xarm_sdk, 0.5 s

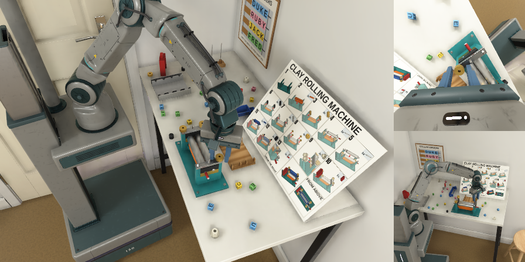R 338 -468 117, 0 1 -100, -75 66 1, 33. Camera 24 -932 796, 32 62 -72, 89 -46 0
arm.set_servo_cartesian([338.2, -468.3, 117.0, 179.7, 0.1, -131.1])
arm.set_gripper_position(254)

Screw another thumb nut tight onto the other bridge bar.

arm.set_servo_cartesian([337.8, -468.2, 117.1, 179.7, 0.1, -64.9])
